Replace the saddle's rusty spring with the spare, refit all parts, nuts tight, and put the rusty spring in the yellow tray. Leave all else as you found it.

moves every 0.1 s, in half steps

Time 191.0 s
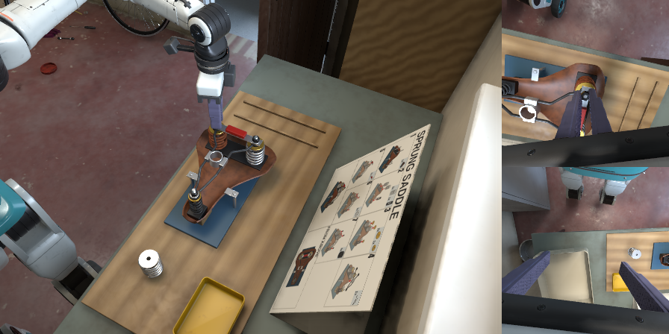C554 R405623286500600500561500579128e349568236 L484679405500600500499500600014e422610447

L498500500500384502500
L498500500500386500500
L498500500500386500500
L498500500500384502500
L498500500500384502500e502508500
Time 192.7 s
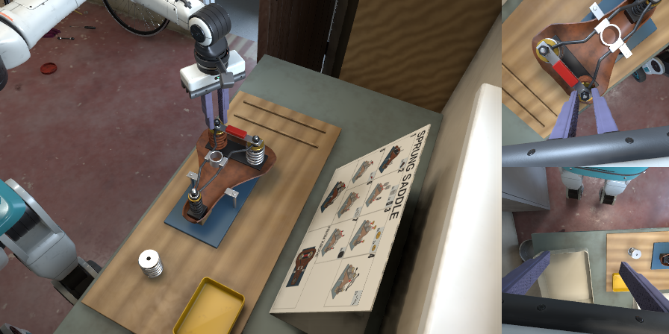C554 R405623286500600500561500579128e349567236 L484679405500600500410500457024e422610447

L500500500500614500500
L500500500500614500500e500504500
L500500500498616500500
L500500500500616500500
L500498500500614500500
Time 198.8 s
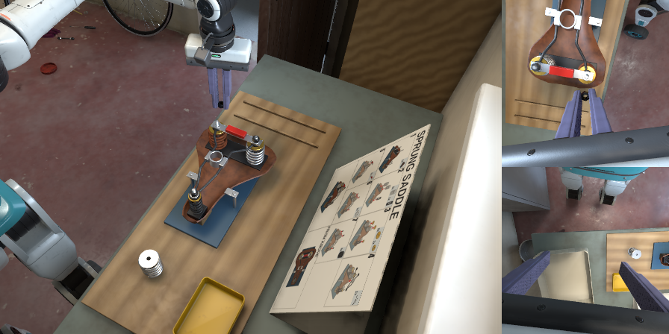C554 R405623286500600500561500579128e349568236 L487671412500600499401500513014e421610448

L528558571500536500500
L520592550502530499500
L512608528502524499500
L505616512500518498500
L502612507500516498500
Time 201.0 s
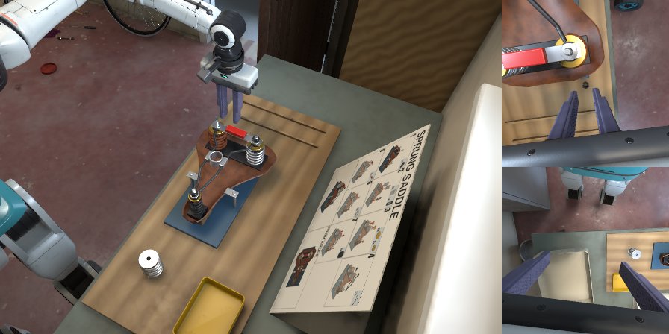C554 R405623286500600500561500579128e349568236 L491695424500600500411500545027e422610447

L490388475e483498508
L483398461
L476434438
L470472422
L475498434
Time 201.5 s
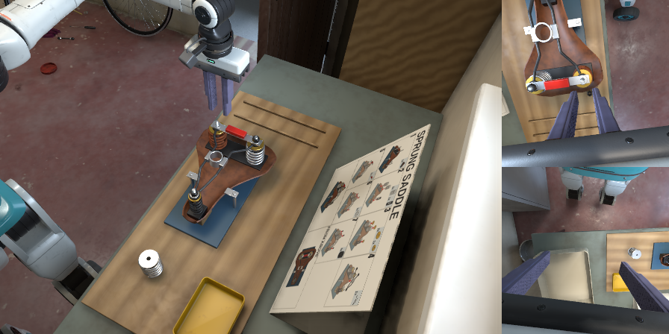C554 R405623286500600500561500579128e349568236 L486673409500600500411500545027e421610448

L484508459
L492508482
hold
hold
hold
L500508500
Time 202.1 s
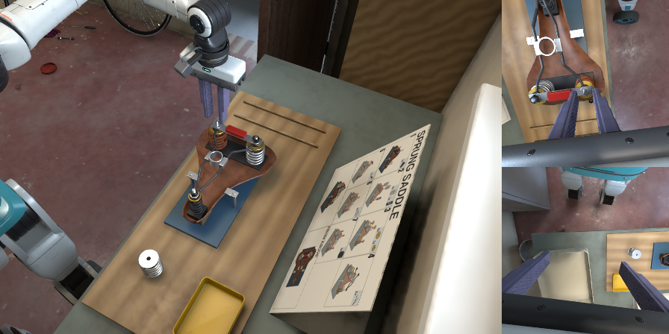C554 R405623286500600500561500579128e349568236 L484674405500600500411500545027e422610447

L502516500
L502524500
L500528500
L500524500
L500518500
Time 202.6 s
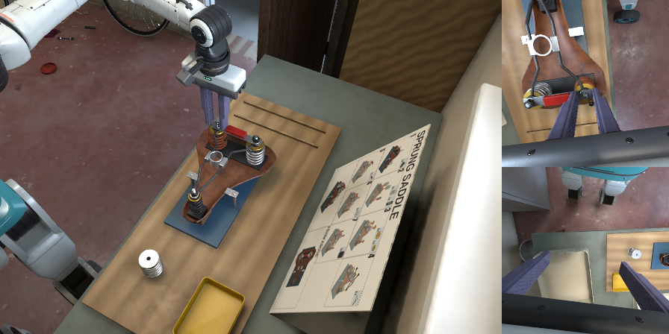C554 R405623286500600500561500579128e349568236 L484680405499600500411499545027e422610447

L500510500
hold
hold
L500504500500500500485
hold
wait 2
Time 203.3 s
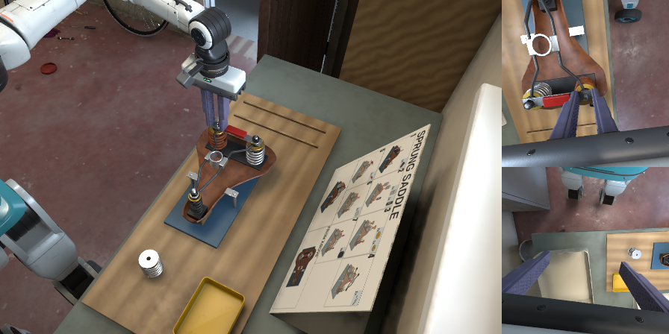C554 R404623286500600500561500579128e349568236 L484681405501600500411501545018e422610447

hold
hold
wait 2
L500496500
L500486500
L500468500
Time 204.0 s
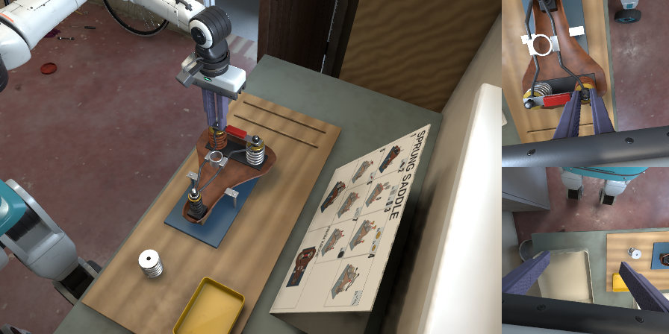C554 R405623286500600500561500579128e349568236 L484680405500600500411500545018e422610447

L503454505
L527456523
L550472546
L563512555
L561554554
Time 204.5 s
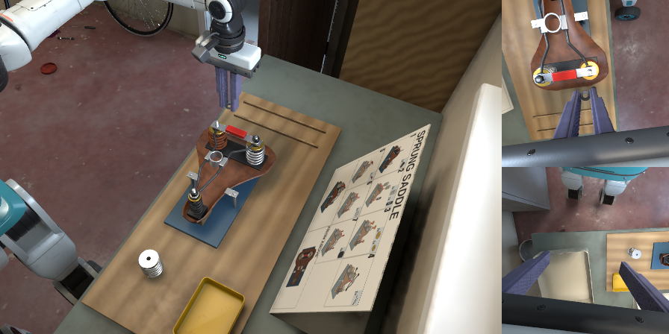C554 R405623286500600500561500579128e349568236 L493673413499600499411500545018e426611445

L544588540500500498500
L527608523
L514618512
L507616506
L503598503
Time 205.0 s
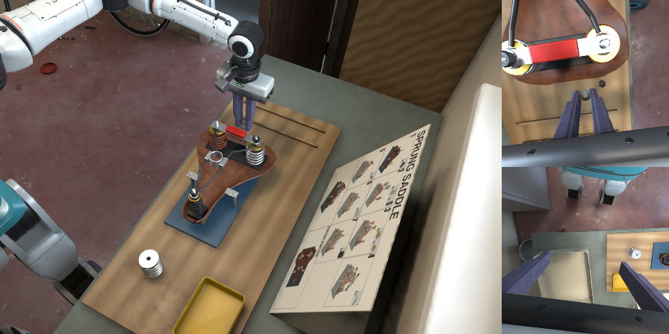C554 R405623286500600500561500579128e349568236 L501701420499600499411500545018e431614441

L502574500
L500550500
L498530500500500500510
L498514500
hold
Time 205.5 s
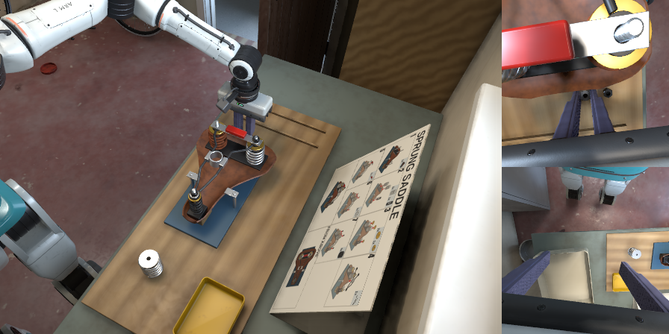C554 R405623286500600500561500579128e349568236 L501714420500600499411500545018e434617439

L500500500
hold
hold
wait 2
L500486500500506500500
L500468500500520500500
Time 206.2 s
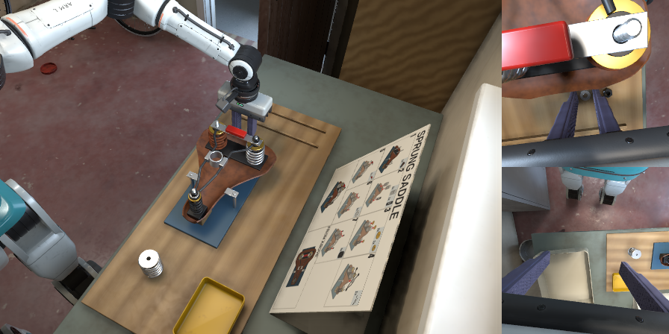C554 R405623286500600500561500579128e349568236 L501713420500600499411500547028e434617439

L500446500500548498500
L501428496500578498500
L501420496500598500500
L501420494500606502500
L502426492500608500500
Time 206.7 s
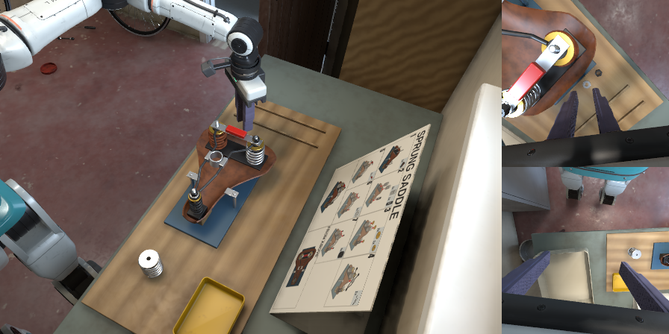C554 R405623286500600500561500579128e349568236 L501696419500600499456501590028e430613442

L503434488500608500496
L504442484502608500500
L507448481500608500500
L505456479500608500500
L505464479500608500500
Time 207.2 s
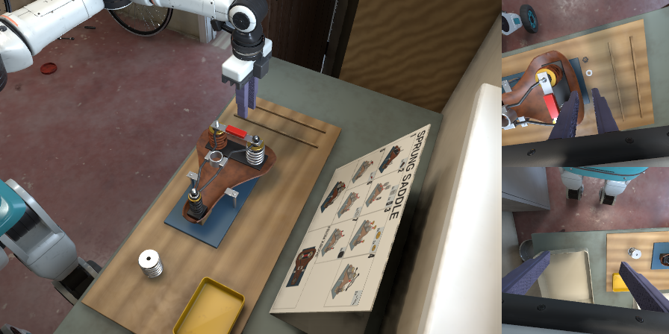C554 R405623286500600500561500579128e349568236 L502678414500600499562501578024e431613441

L506472475500610500500
L507480471500610500500
L508488467500608498500
L509494465500608498500
L509498465500608498500
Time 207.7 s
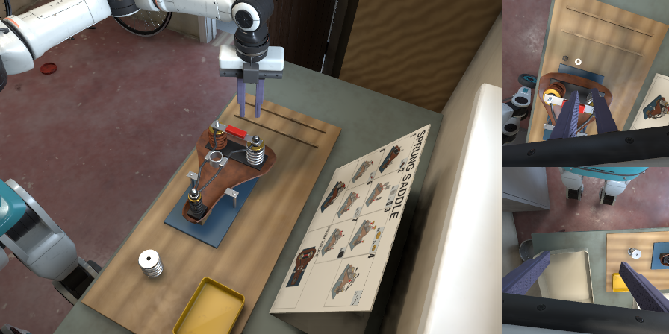C554 R405623286500600500561500579128e349568236 L504673406500600499599500486024e436616437

L509500463500608500500e519506482
Re500496500 L509502463500608500500e519502480
L511502464500608498500e521504483
L511502466500602498500e519506482
L507504471500592500500e516504485
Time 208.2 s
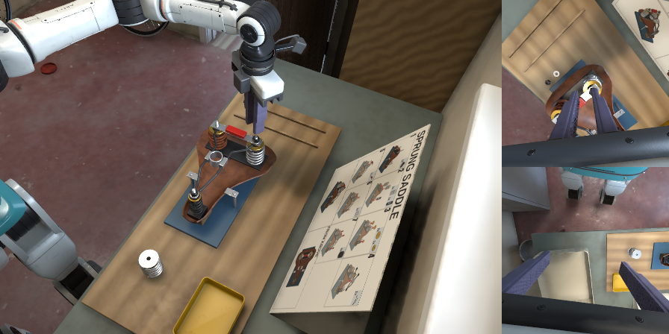C554 R405623286500600500561500579128e349568236 L507673396500600500541500409024e441617432

L505506481500568500500
L503506488498542500500
L501504494500520500500
hold
L500500500
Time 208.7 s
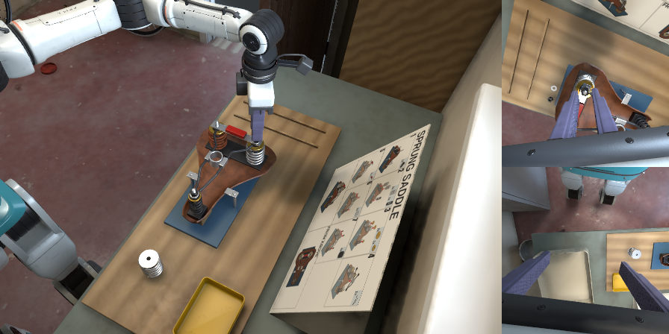C554 R405623286500600500561500579128e349568236 L508674393500600500506500400024e443618430

hold
hold
hold
L500512500
L498524501
L498528501
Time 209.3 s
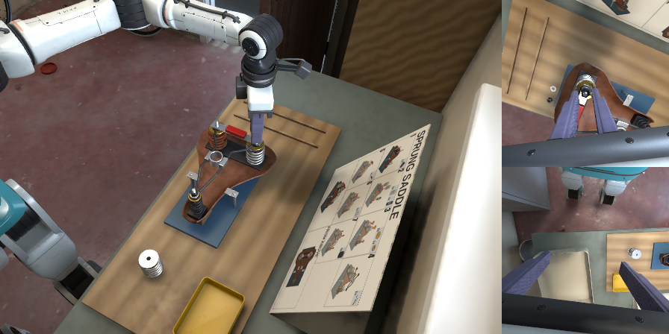C554 R405623286500600500561500579128e349568236 L507677394500600500506500400024e443618431

L500524500498502500500
L500514498
L500504500500500500500
L500500500
L500500500500500500476
hold
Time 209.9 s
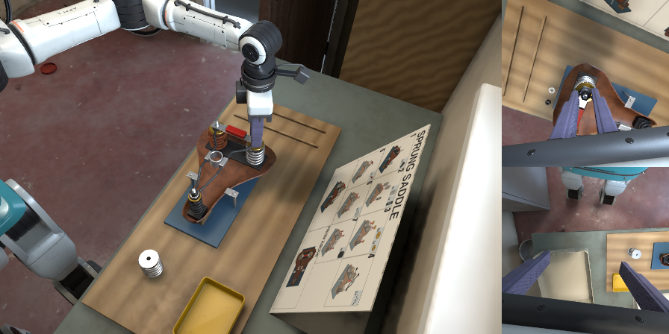C554 R405623286500600500561500579128e349568236 L507680393500600499505499400024e442618431

hold
hold
hold
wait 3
L500500500500450500500
L500500500500402500500
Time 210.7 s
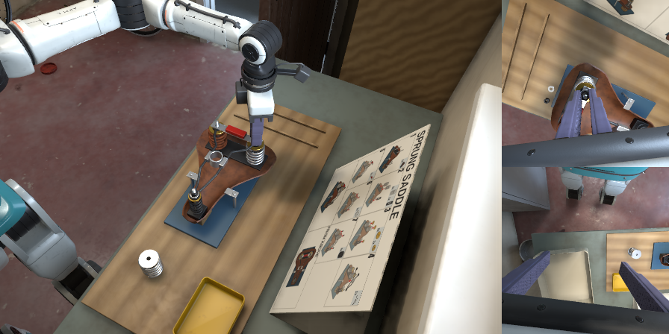C554 R405623286500600500561500579128e349568236 L507680393500600499520499402014e442618431

L500500500500384500500
L500498500500382500500
L500498500500382502500
L500498500500384502500
L500498500500384500500
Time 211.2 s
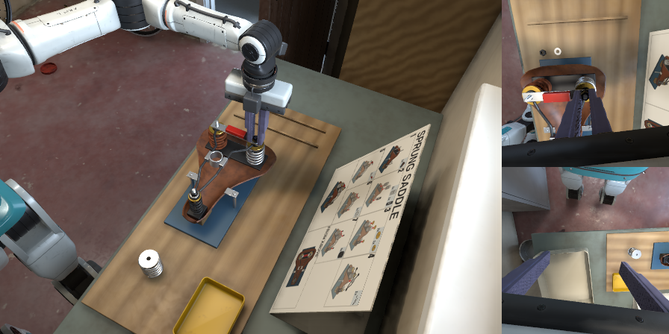C554 R405623286500600500561500579128e349568236 L507680393500600499596500473014e442619431

L500498500502382500500
L500500502500382502500
L500500502500382502500e501494502
L500500502500382502500
L500500500501382502500
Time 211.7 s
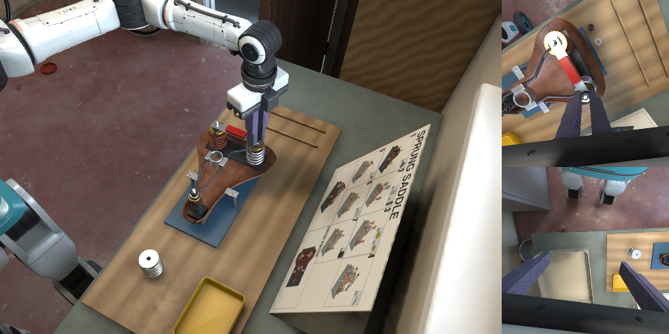C554 R405623286500600500561500579128e349567236 L508680393500600499566500575014e442618431

L500500500501384502500
L498500500500384500500
L498500500500382500500
L498500500500382502500
L498500500500384502500
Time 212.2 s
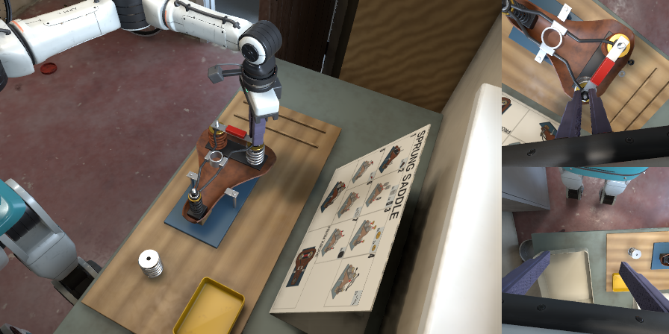C554 R405623286500600500561500579128e349567236 L508680393500600500462500593014e442619431

L498500500500384502500
L498500500500382502500
L498500500500382500500
L500498500500382500500
L500498500500382500500e501494502
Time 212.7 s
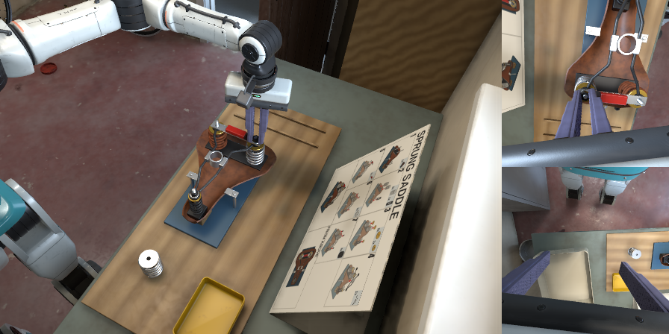C554 R405623286500600500561500579128e349567236 L507680394500600500400500508014e442619431

L500498498500384500500
L500498498498392500510
L500500500498432500500
L500500500500476500500
L500500500500496500500
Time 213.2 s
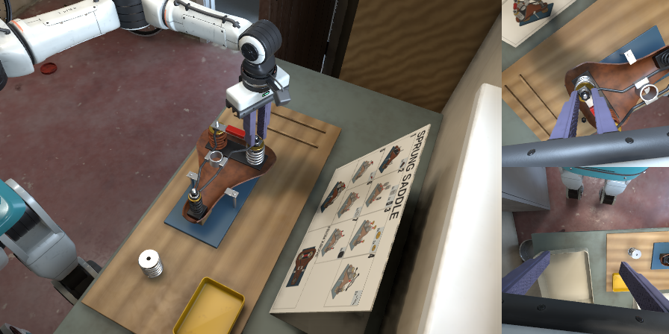C554 R405623286500600500561500579128e349567236 L507680394500600500422500438024e442618431

hold
L500500500
hold
hold
L500500500500548500500
L500500500500598500500
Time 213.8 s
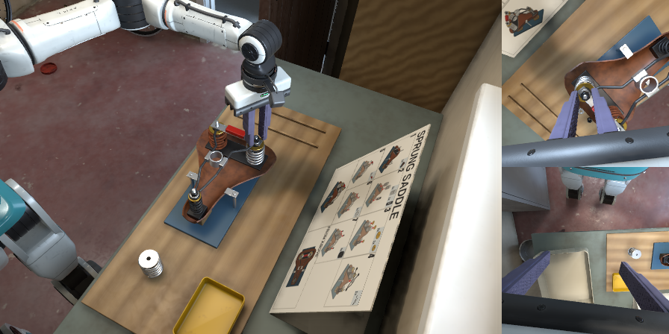C554 R405623286500600500561500579128e349567236 L507680393500600500409500459024e442618431

L500500500500614500500
L500500500500614500500
L500500500500616500500
L500500500500616500500
L500500500500614500500
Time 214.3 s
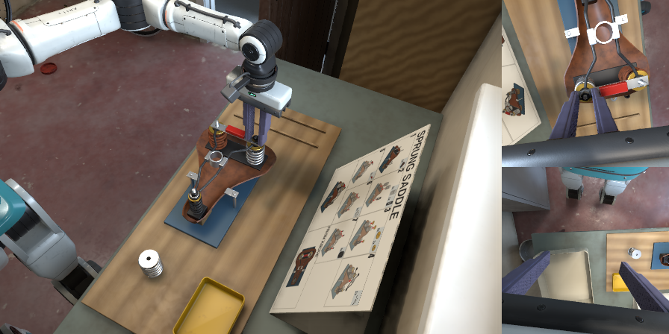C554 R405623286500600500561500579128e349567236 L507680393500600499421500562024e442619431

L500500500500614500500
L500500500500616498500
L500500500500616498500
L500500502500616500500e501494502
L500500500500614500500
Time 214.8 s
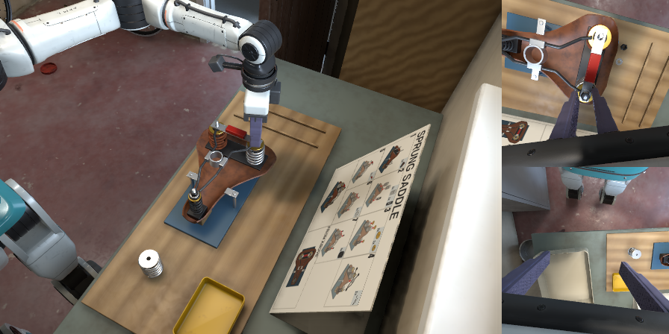C554 R405623286500600500561500579128e349567236 L507680393500600499519501598024e442618431

L500498500500614500500
L500500500500616500500
L500500500500616500500
L500500500500614498500
L500500500500614498500
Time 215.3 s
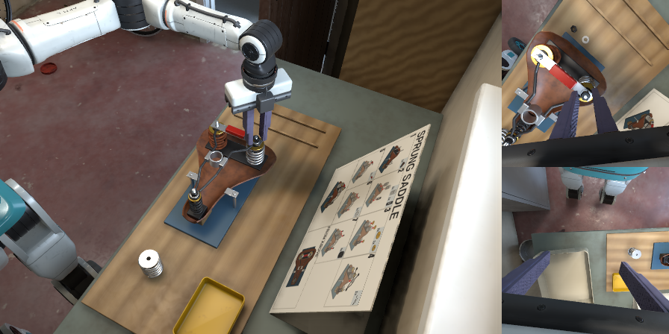C554 R405623286500600500561500579128e349567236 L507680393500600499596500529024e442618431

L500500500500616500500
L500500500500616500500
L502500500500614498500
L500500500500614498500
L500500500500616500500
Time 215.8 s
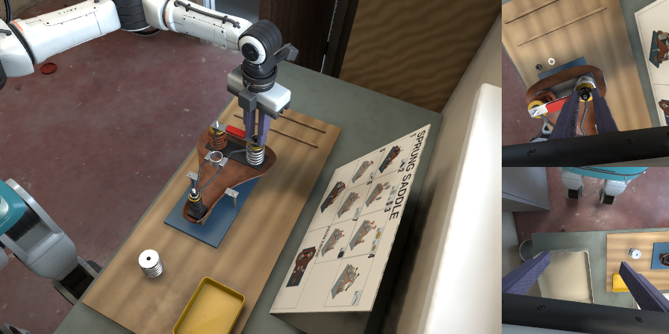C554 R405623286500600500561500579128e349567236 L507680393500600500570500429024e442619431

Re500500502 L500500500500616500500e500494500
L500500500500608500476
L500498500498566500500
L500502500500522500500
hold
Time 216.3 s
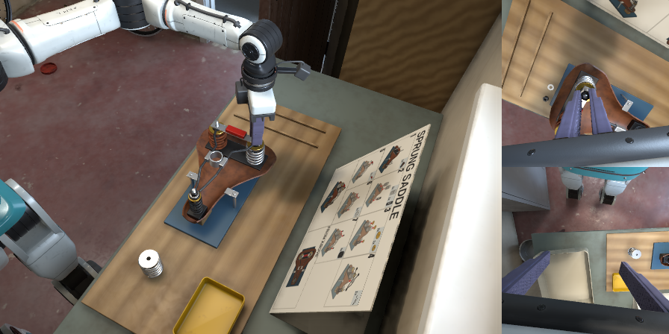C554 R405623286500600500561500579128e349567237 L507680393500600500515500401014e442618431

L500500500500500500500
hold
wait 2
L500500500500452500500
L500500500500404500500
L500500500500386500500
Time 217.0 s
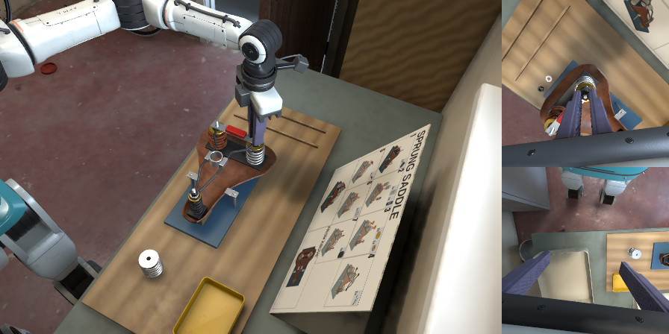C554 R405623286500600500561500579128e349567237 L507680393500600499548499412014e442618431

L500500500500386500500
L500500500500386500500
L500500500500384502500
L500500500500384502500
L500500500500384502500
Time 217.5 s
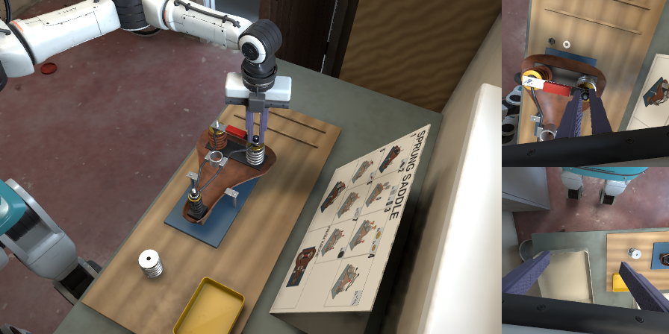C554 R405623286500600500561500579128e349567236 L507679393500600499600500502014e442619431

L500500500500384502500
L500500500500386502500
L500500500500386502500e502496500
L500500500500384502500
L500500500500384502500
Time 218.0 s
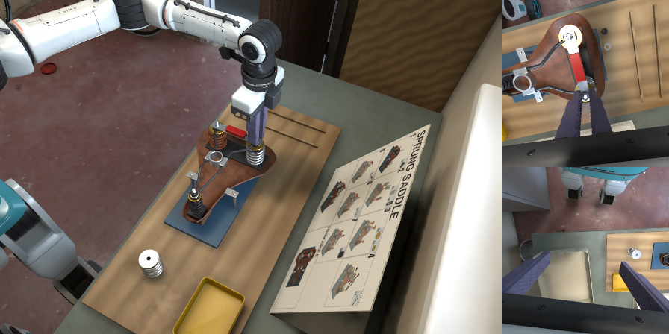C554 R405623286500600500561500579128e349567236 L508679393500600499544500590014e442618431

L500500500500384502500
L500500500500386502500
L500500500500386500500
L500500500500384500500
L500500500500384502500
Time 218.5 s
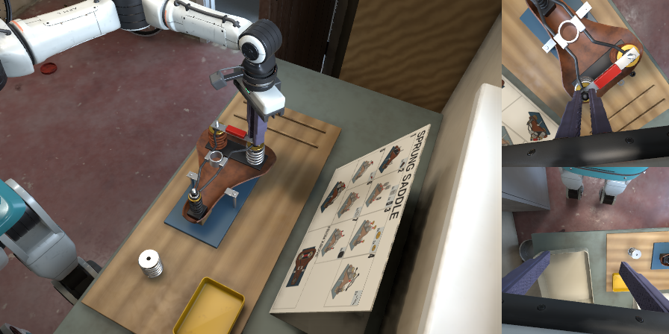C554 R405623286500600500561500579128e349567236 L508679393500600500450500587014e442619431

L500500500500386502500
L500500500500386500500
Re500500502 L500500500500384500500e500492502
L500500500500384500500
L500500500500384500500
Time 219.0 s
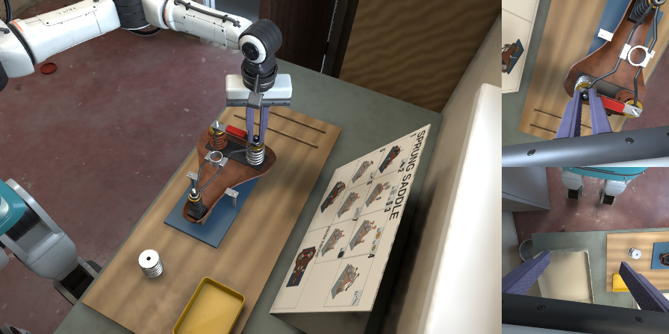C554 R405623286500600500561500579128e349567237 L507679393500600500400500496014e442618431

L500500500500392500510
L500500500500434500500
L500500500500478500500
hold
L500502500500500500500
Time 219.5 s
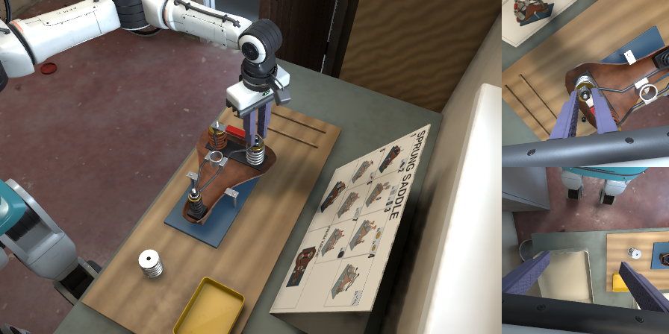C554 R405623286500600500561500579128e349567237 L507679393500600500421500438024e442618431

hold
hold
hold
L500500500500548500500
L500500500500596500500
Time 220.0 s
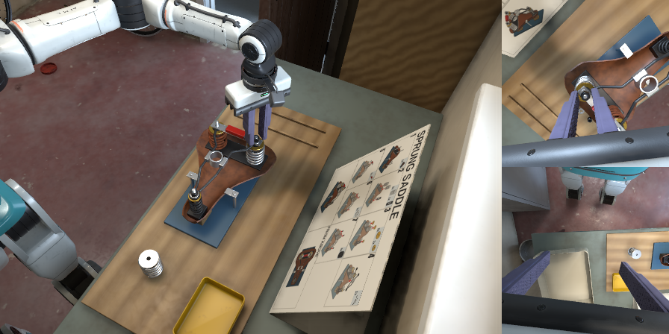C554 R405623286500600500561500579128e349567237 L507680394500600500409500459024e442618431

L500500500500614500500
L500498500500616500500
L500498500500616500500
L500500500500616500500
L500502500500614500500
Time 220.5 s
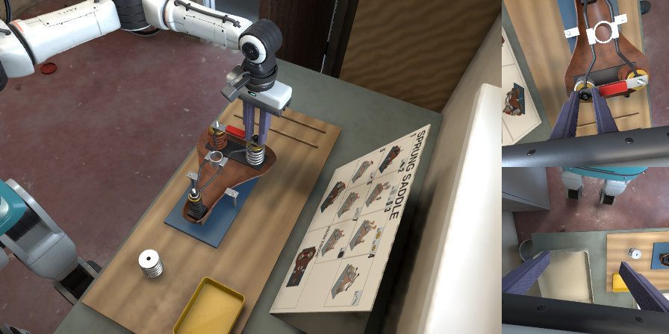C554 R405623286500600500561500579128e349567237 L507679394500600500422500562024e442619431

L500500500500614500500
L500500498500616500500
L500500500500616500500
L500500500500614500500
L500500500500614498500e499494504
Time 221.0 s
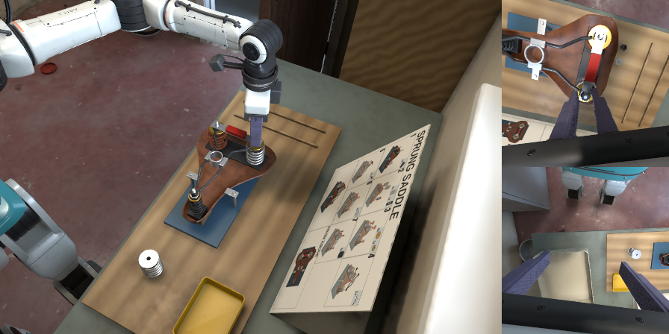C554 R405623286500600500561500579128e349567237 L507680393500600500519500598024e443619431

L500500500500616498500
L500500502500616500500
L500500500500616500500
L500500498500614500500
L500500500500614500500
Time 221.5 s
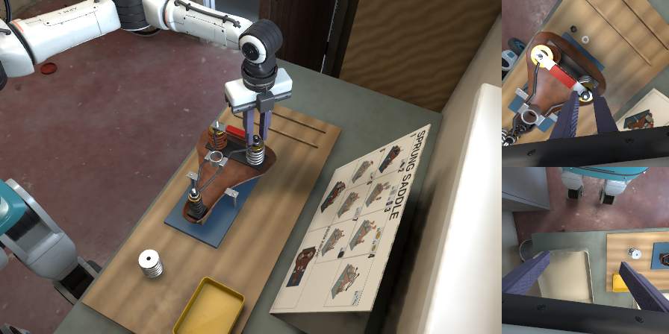C554 R405623286500600500561500579128e349567237 L507679393500600499592500539024e442619431

L500500500500616500500
L500500500500616498500
L500500500500614498500
L500500502500614500500
L500500500500616500500
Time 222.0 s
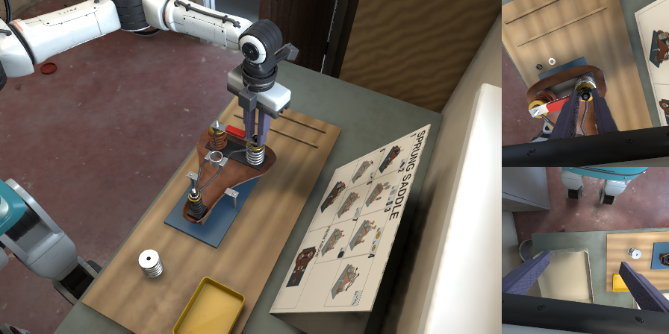C554 R405623286500600500561500579128e349567237 L507679393500600500577500436024e443619431

Re500500502 L500500500500616500500e500492502
L500500500500608500476
L502498500498566500500
L500502500500522500500
hold
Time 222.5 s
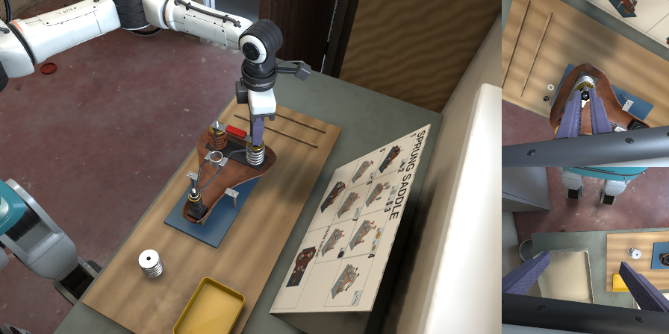C554 R405623286500600500561500579128e349567237 L507679393500600500514500401014e443618431

L500500500500500500500
hold
hold
L500500500500452500500
L500500500500402500500
L500500500500386500500
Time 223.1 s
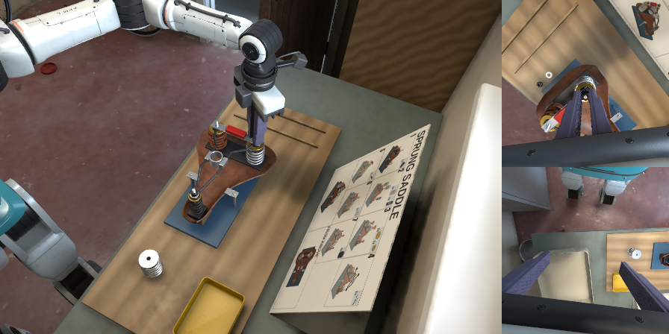C554 R405623286500600500561500579128e349567237 L507679393500600500557500418014e442618431

L500500500500386500500
L500500500500384500500
L500500500500384500500
L500500500500386500500
L500500500500386502500
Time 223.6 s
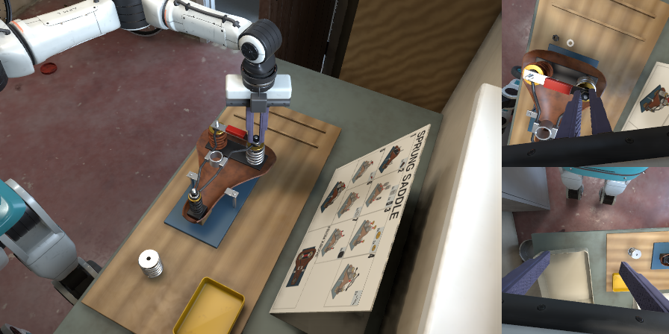C554 R405623286500600500561500579128e349567237 L507679393500600500599500513014e442618431

L500500500500384502500
L500500500500384500500
L500500500500384500500
L500500500500384502500
L500500500500386502500e501494502
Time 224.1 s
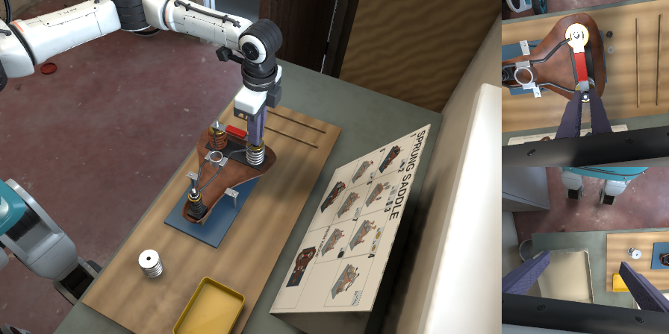C554 R405623286500600500561500579128e349567237 L508679393500600500534500594014e442619431

L500500500500386500500
L500500500500384500500
L500500500500384502500
L500500500500384500500
L500500500500384500500
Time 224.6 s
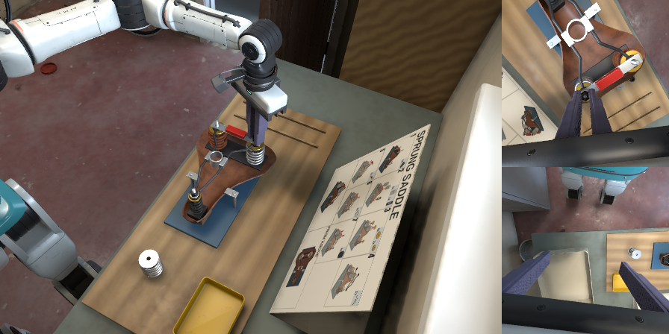C554 R405623286500600500561500579128e349567237 L508679393500600500432500574014e442618431

L500500500500386500500
L500500500500386500500
L500500500500384502500
L500500500500384502500
L500500500500384500500
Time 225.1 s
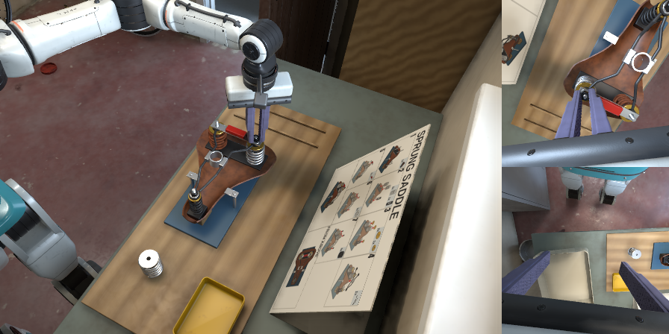C554 R405623286500600500561500579128e349567237 L507679393500600500403500474014e443619431

L500500500500392500510
L500500500500434500500
L500500500500478500500
hold
L500500500500500500500
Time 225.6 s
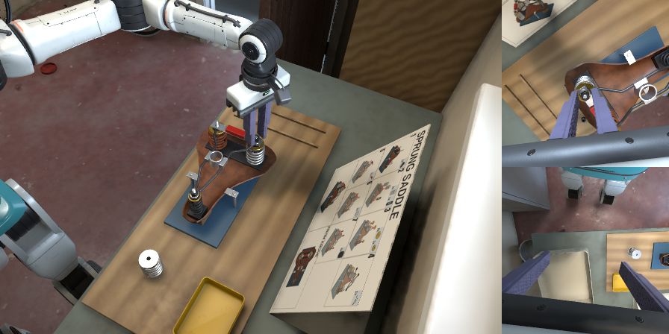C554 R405623286500600500561500579128e349567237 L507679393500600500422500438024e443619431

hold
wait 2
L500500500500548500500
L500500500500596500500
L500500500500614500500
L500500500500616500500
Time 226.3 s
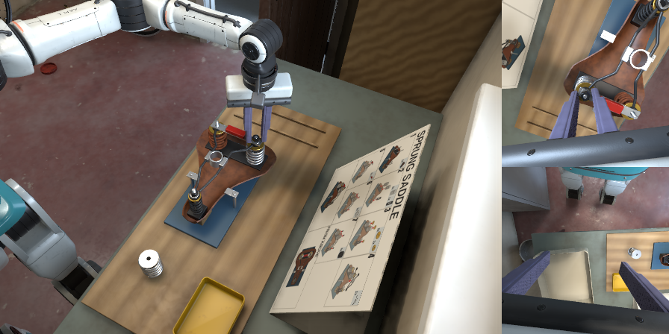C554 R405623286500600500561500579128e349567237 L507679393500600500400500501024e443619431

L500500500500616500500
L500500500500616500500
L500500500500614500500
L500500500500614500500
L500500500500616500500
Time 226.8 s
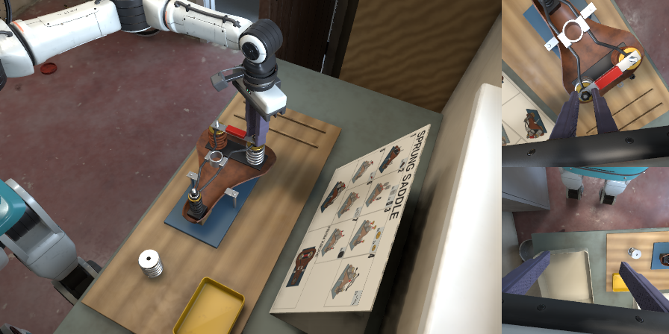C554 R405623286500600500561500579128e349567237 L508679393500600500445500584024e443619431

L500500500500616500500
L500500500500614500500
L500500500500614500500
L500500500500616500500
L500500500500616500500e501492502
